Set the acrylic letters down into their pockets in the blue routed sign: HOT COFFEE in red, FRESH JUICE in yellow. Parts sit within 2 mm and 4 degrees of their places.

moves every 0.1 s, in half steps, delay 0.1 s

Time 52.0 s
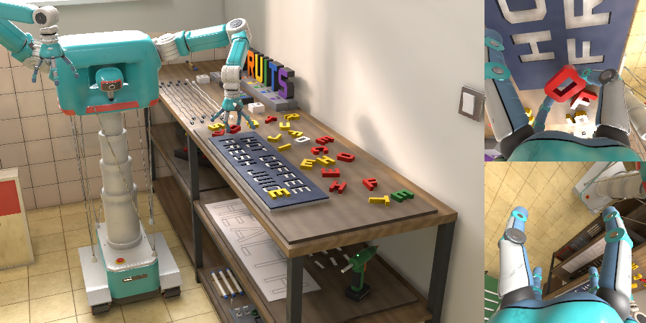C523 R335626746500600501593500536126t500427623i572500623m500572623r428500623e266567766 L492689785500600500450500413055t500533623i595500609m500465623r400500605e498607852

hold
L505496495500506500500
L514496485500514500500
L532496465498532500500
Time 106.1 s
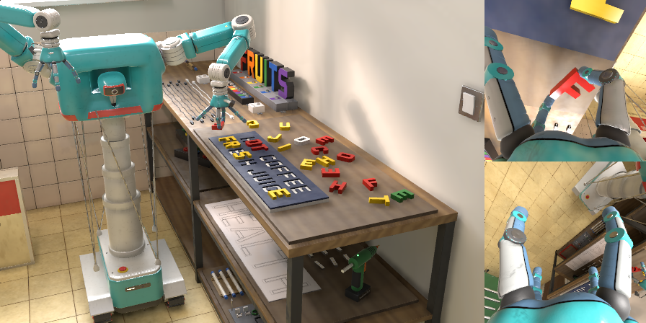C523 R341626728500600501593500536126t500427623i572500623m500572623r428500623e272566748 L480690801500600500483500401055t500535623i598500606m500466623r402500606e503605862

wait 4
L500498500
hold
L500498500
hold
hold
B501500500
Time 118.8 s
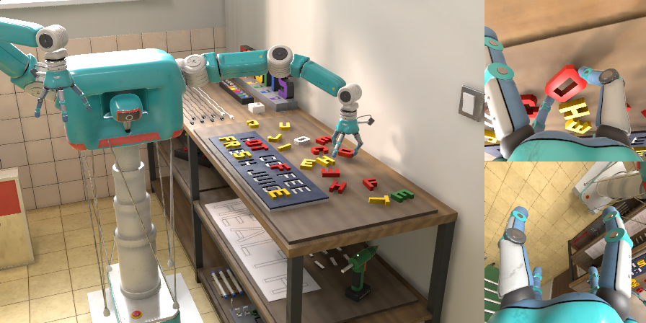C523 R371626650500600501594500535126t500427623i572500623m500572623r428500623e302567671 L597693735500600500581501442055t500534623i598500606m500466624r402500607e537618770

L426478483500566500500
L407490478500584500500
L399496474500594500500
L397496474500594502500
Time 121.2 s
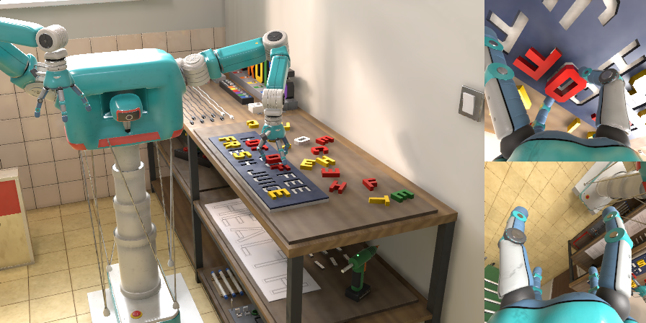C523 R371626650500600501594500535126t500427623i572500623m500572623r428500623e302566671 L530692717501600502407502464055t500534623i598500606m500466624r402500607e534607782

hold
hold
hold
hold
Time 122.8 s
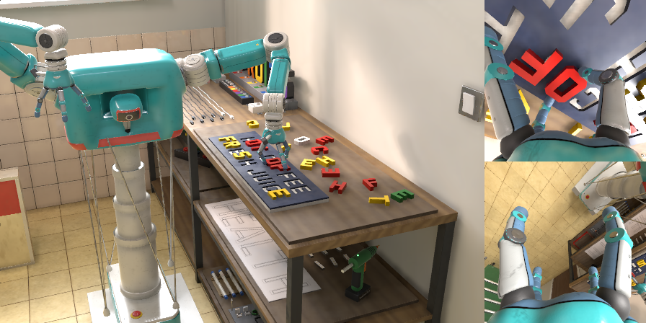C523 R371626650500600501594500535126t500427623i572500623m500572623r428500623e302566671 L531696717501600502407502464055t500534623i598500606m500466623r402500607e535608780

Lt500499500m500501500
hold
Lt500501500m500499500
L500498502t500502500m500499500
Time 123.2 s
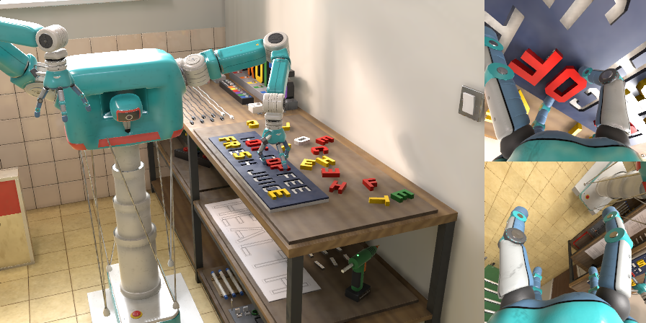C523 R371626650500600501594500535126t500427623i572500623m500572623r428500623e302566671 L531696717501600502407501464057t500535624i598500606m500465624r402500607e535608780

L500494502t500503500m500497500
L500488502t500504500m500496500
L500480502t500504500i499500501m500495500r501500501
L504474507500498502500
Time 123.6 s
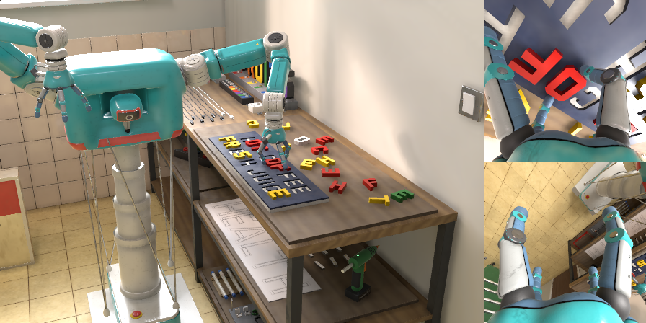C523 R371626650500600501594500535126t500427623i572500623m500572623r428500623e302566671 L531695717501600502407501464064t500539624i598500606m500462624r402500607e535607781

L519474523500496502500i498500502
L536478544498494500500m500500499r501500501
L557486568498490500500r501500501
L571494584500486500500
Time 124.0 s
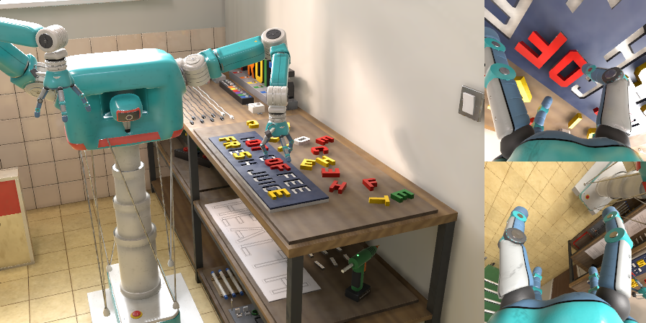C523 R371626650500600501594500535126t500427623i572500623m500572623r428500623e302566671 L536690724501600501408501461068t500541624i597500608m500459623r403500608e531604791

L577498592500486500500
L579500593500486500500
L579500593500486500500e476490543
L579498593500486500500
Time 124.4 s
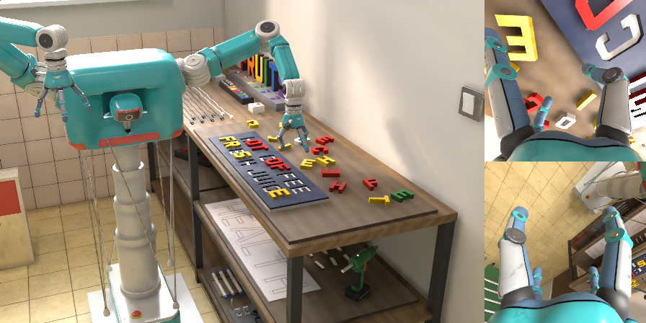C523 R371626650500600501594500535126t500427623i572500623m500572623r428500623e302566671 L551690741500600501412501452068t500541624i596500608m500460623r403500608e527600799

L579498593498486500500
L579500593500486500500
L576500590500486500500
L571502584500488500500
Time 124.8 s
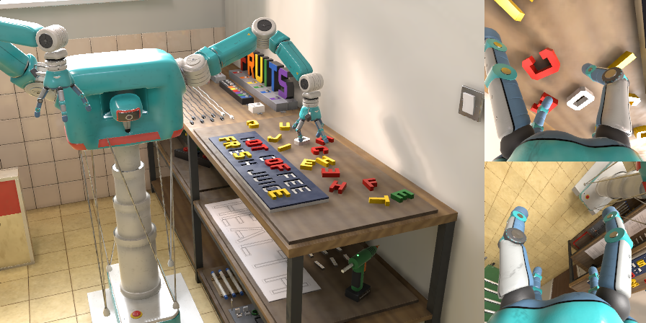C523 R371626650500600501594500535126t500427623i572500623m500572623r428500623e302566671 L568690762500600500418500443068t500541624i596500608m500460623r403500608e523599805

L559510569500490500500
L545516551500492498500
L526516529
L511510515500498500500
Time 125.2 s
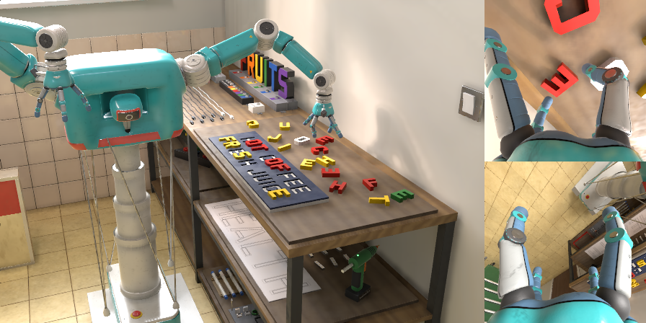C523 R371626650500600501594500535126t500427623i572500623m500572623r428500623e302566671 L581692777500600500423500437068t500541624i596500608m500460623r403500608e525601803

L502504507
L501500502
hold
hold
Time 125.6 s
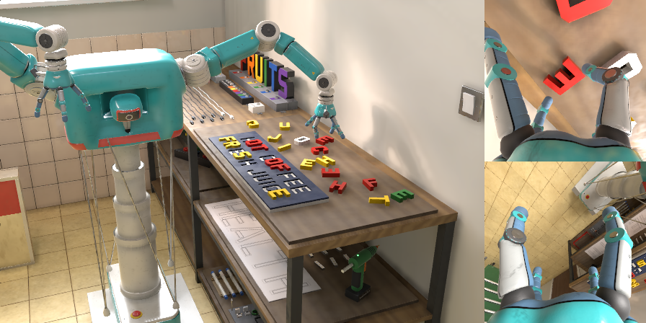C523 R371626650500600501594500535126t500427623i572500623m500572623r428500623e302566671 L583694779500600500423500436068t500541624i596500608m500460623r403500608e526601802

hold
L498502500
L500506500500502500500
L500514500
L500518502
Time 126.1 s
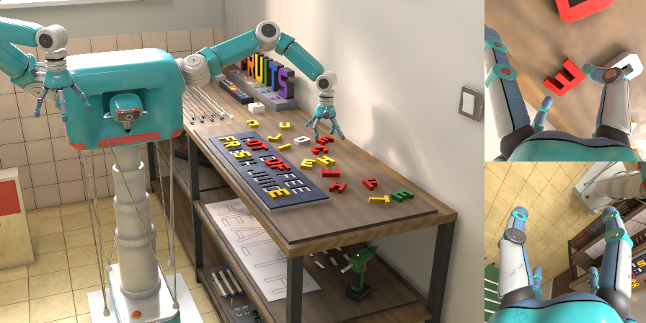C523 R371626650500600501594500535126t500427623i572500623m500572623r428500623e302566671 L583695779500600500423500437068t500541624i596500608m500460623r403500608e526602801

L500516502
L500510500
hold
hold
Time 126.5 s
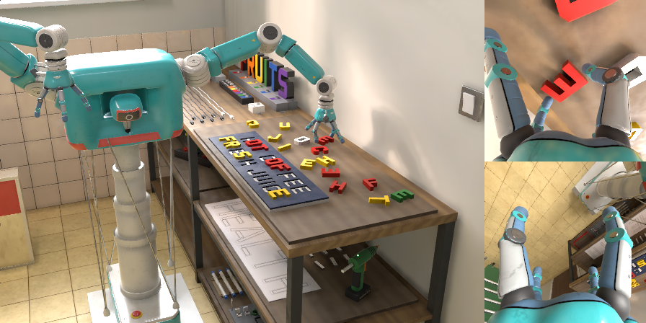C523 R371626650500600501594500535126t500427623i572500623m500572623r428500623e302566671 L583698779500600500422500437068t500541624i596500608m500460623r403500608e527603800

L500498502
hold
Lt500492499i502500497m500507500r498500498
hold
Lt500494500i502500498
Lt500497500m500504500
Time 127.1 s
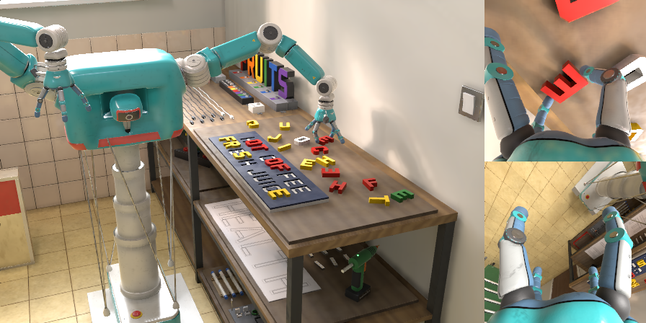C523 R371626650500600501594500535126t500427623i572500623m500572623r428500623e302566671 L583699779500600500422500437058t500535623i597500608m500464623r402500607e527603800

Lt500496500m500506500
Lt500494500m500509500
Lt500493499m500511499
Lt500492499m500513498
Lt500491498m500514497
Lt500490497m500514496
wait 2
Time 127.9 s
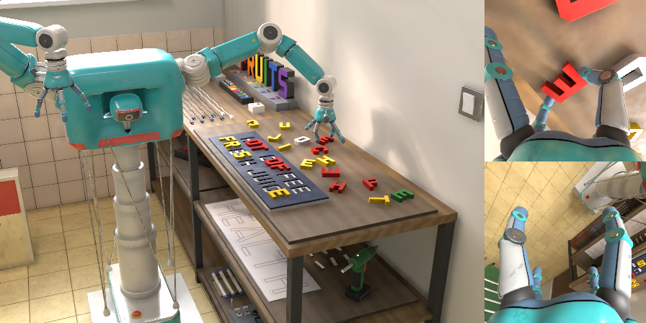C523 R371626650500600501594500535126t500427623i572500623m500572623r428500623e302566671 L583698779500600500423500437055t500534624i598500606m500465624r402500606e527603800

L500492500
L500482500
L500468500
L497460495500502500500
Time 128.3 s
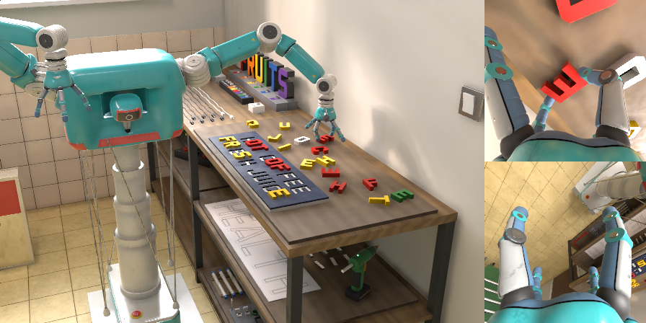C523 R371626650500600501594500535126t500427623i572500623m500572623r428500623e302566671 L583695779500600500423500437055t500534624i598500606m500465624r402500606e526602801

L489458472500504500500
L478464449500504500500
L467478419500506500500
L460490399500510500500
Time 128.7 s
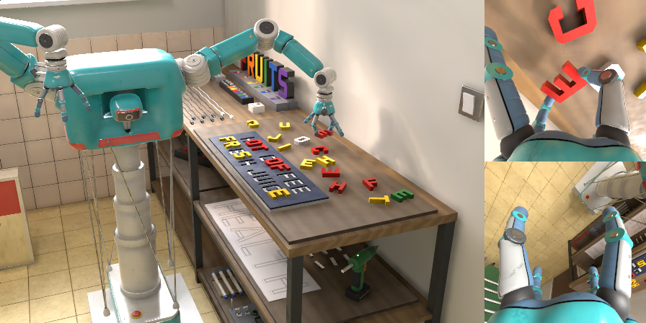C523 R371626650500600501594500535126t500427623i572500623m500572623r428500623e302566671 L580688771500600500421500439055t500534624i598500606m500465624r402500606e525600803

L456496390500510500500
L457496388498510500500
L457496388498510500500
L455496385500510500500
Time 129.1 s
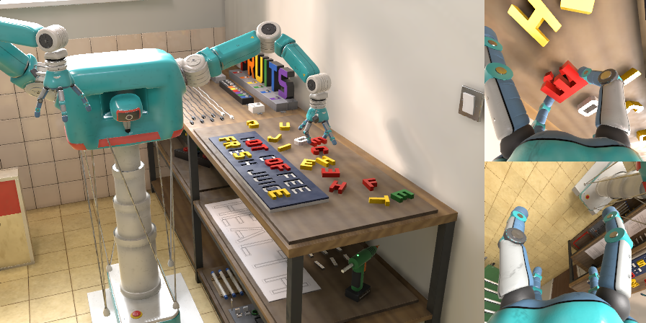C523 R371626650500600501594500535126t500427623i572500623m500572623r428500623e302566671 L571688747500600500416500445055t500534624i598500606m500465624r402500606e528602797

L455498387500510500500
L457498388498510500500
L457496388498510500500e519514424
L456496390500510500500e516512413
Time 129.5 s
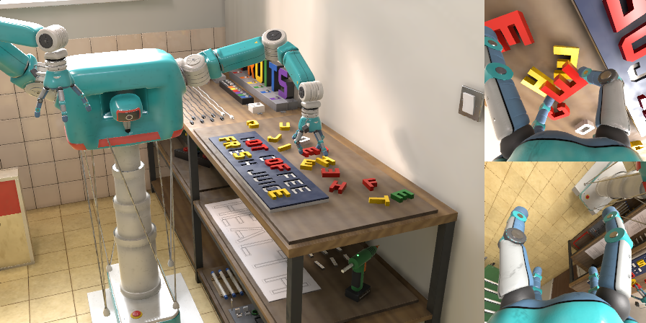C523 R371626650500600501594500535126t500427623i572500623m500572623r428500623e302566671 L561688721500600499413500452055t500534624i598500606m500465624r402500606e533606785

L457494388500510500500e512518412
L456498390500510500500e507520409
L459498394498510500500e501518409
L460498399498510500500
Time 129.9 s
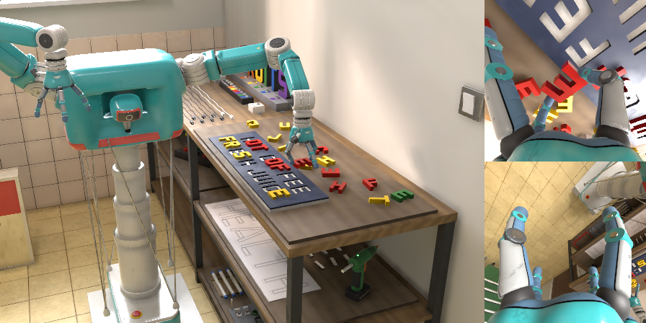C523 R371626650500600501594500535126t500427623i572500623m500572623r428500623e302566671 L552688696500600499409500458055t500534624i598500606m500465624r402500606e536610766

L468504417498506500500
L477512438498504500500
L486512465500504500500
L491508485
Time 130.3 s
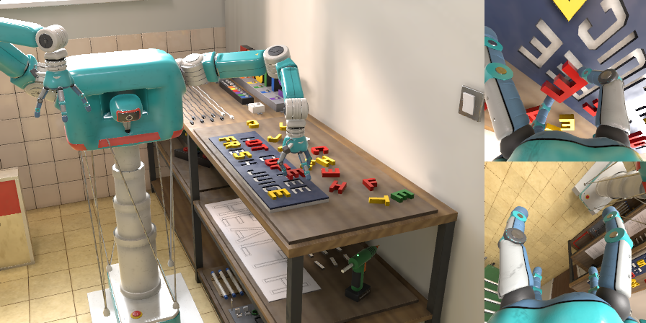C523 R371626650500600501594500535126t500427623i572500623m500572623r428500623e302567671 L546691680500600499407499463055t500534624i598500606m500465624r402500606e535613750

L497502495
hold
hold
hold
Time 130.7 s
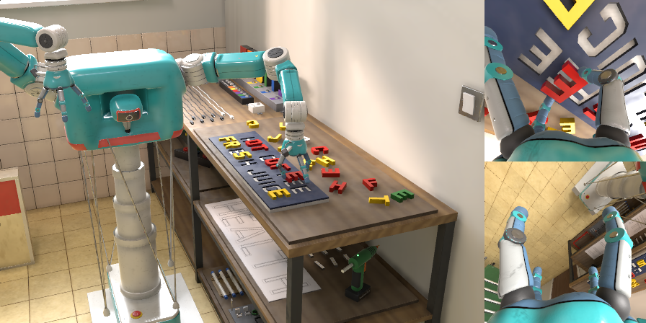C523 R371626650500600501594500535126t500427623i572500623m500572623r428500623e302567671 L545692678500600499407500463055t500534624i598500606m500465624r402500606e534615747

hold
L499502504
L499506504
L499508504502502500500
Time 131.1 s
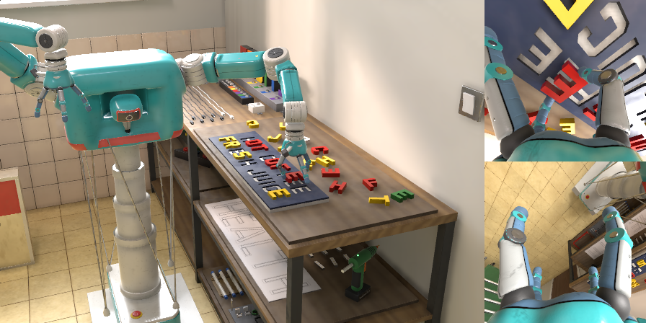C523 R371626650500600501594500535126t500427623i572500623m500572623r428500623e302567671 L545692679500600499407500463055t500534624i598500606m500465624r402500606e534615747

L498508501
L498508501
L500506502
L500506502
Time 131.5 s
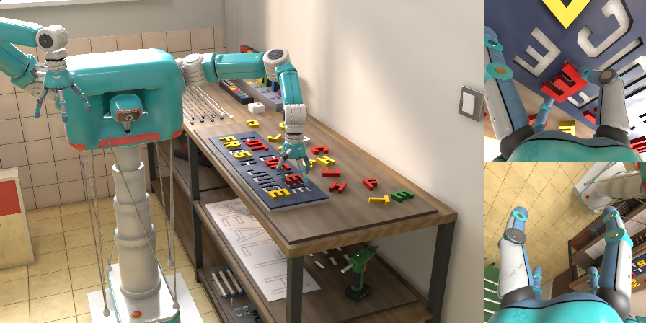C523 R371626650500600501594500535126t500427623i572500623m500572623r428500623e302567671 L545695679500600500407500464055t500534624i598500606m500465624r402500606e534616746

L500506502
L500504502
L500502500
hold
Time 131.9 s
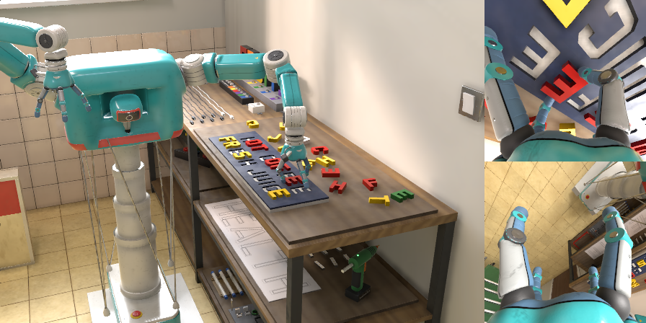C523 R371626650500600501594500535126t500427623i572500623m500572623r428500623e302567671 L545696679500600500407500464055t500534624i598500606m500465624r402500606e534617746

L500500502t500499499m500502499
Lt500498499m500503499
Lt500497498m500504498
Lt500496499
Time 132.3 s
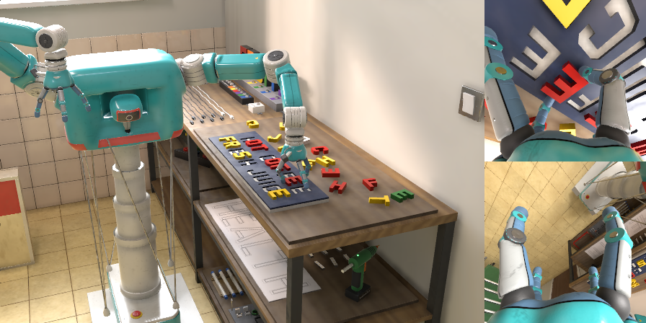C523 R371626650500600501594500535126t500427623i572500623m500572623r428500623e302567671 L545696679500600500407500464057t500535623i598500606m500465623r402500606e534617746

Lt500499500m500501500
Lt500501501m500499501
Lt500502500m500498501
L500496502t500503500m500496501
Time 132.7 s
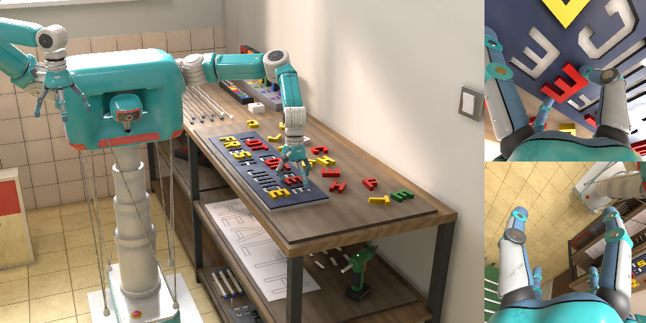C523 R371626650500600501594500535126t500427623i572500623m500572623r428500623e302567671 L545696679500600500407500464058t500537624i598500606m500465623r402500606e534617746

L500492502t500504500m500495500
L500486500i499500501m500494500r501500501
L500478502500498500500t500502500m500496500
L502472507500494500500i498500502m500498500r502500502
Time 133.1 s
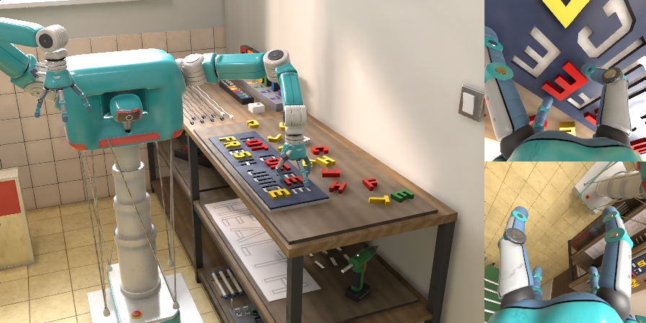C523 R371626650500600501594500535126t500427623i572500623m500572623r428500623e302567671 L545695679500600500407500464067t500540624i598500607m500460623r402500607e534616746

L513470522500478500500
L525474539500456500500
L538484559500434500500
L548494576500418500500
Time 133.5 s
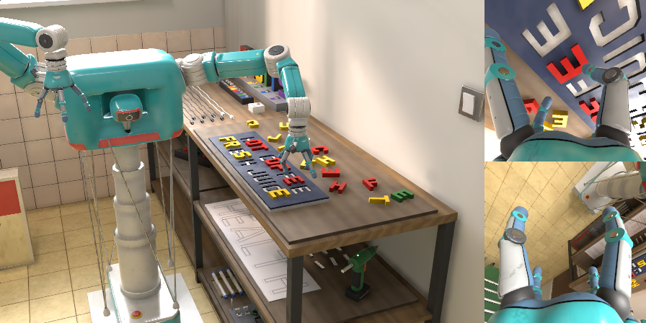C523 R371626650500600501594500535126t500427623i572500623m500572623r428500623e302567671 L549690685500600500418500443069t500541624i597500608m500459623r403500608e535613751

L553498584500410502500
L555498584500408502500
L555498584500408500500
L555498584500408500500
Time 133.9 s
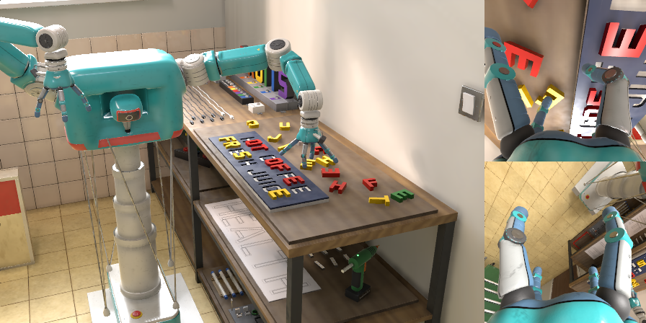C523 R371626650500600501594500535126t500427623i572500623m500572623r428500623e302567671 L561689703500600500472500404069t500541624i596500608m500459623r404500608e536611765

L552500579500412500500e494484546
L549502575500418500500m500501500
L538508559500432500500
L529518547500448500500
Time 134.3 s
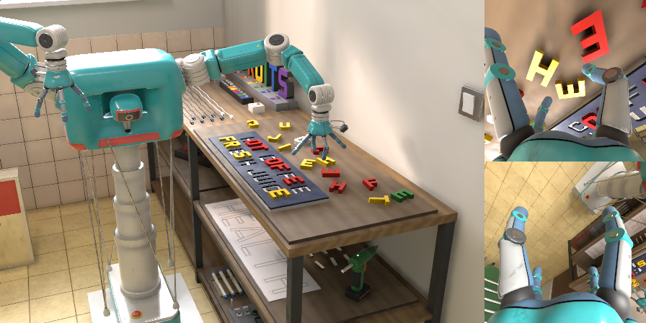C523 R371626650500600501594500535126t500427623i572500623m500572623r428500623e302566671 L573690721500600500540500408068t500541624i596500608m500459623r404500608e535608777

L518516527500468500500
L509510513500486500500
L503504505
hold
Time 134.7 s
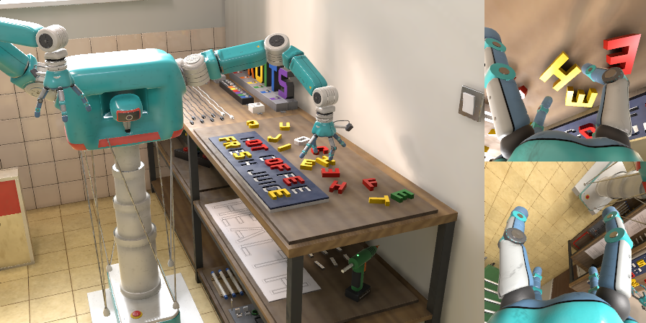C523 R371626650500600501594500535126t500427623i572500623m500572623r428500623e302567671 L575693725500600500554500416068t500541624i596500608m500459623r404500608e535609778

hold
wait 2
L496502499
L496508499500498502500
L498516500
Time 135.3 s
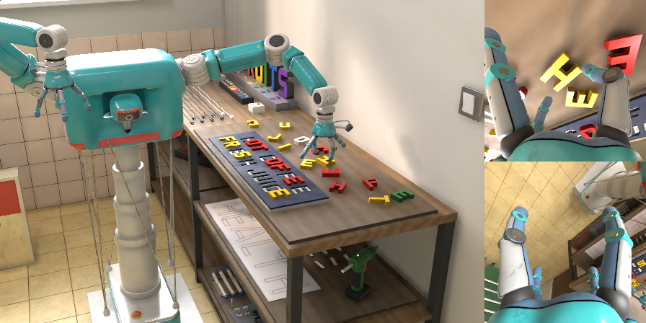C523 R371626650500600501594500535126t500427623i572500623m500572623r428500623e302567671 L575694725500600500553500415068t500541624i596500608m500459623r404500608e535609778

L498522500
L498518500
L500512502
hold
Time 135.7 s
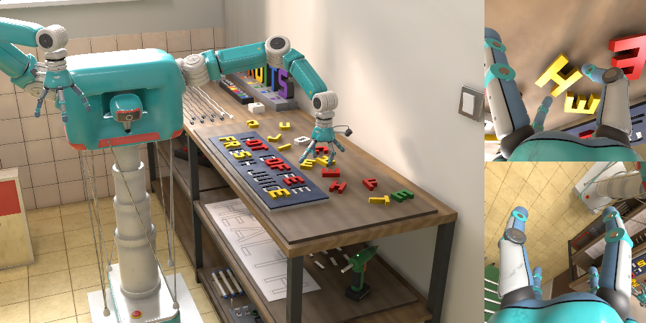C523 R371626650500600501594500535126t500427623i572500623m500572623r428500623e302567671 L575698724499600500554500416068t500541624i596500608m500459623r404500608e536611776

hold
hold
Lt500492500i502500498m500507500r498500498
hold
hold
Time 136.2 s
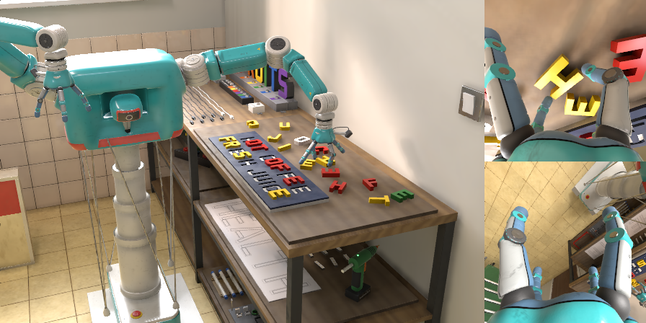C523 R371626650500600501594500535126t500427623i572500623m500572623r428500623e302567671 L575699725500600500554500416065t500539624i597500608m500461624r403500608e536611776

Lm500504499
Lt500496499m500507499
Lt500495498m500509498
Lt500494498m500511498
Lt500493497m500513497
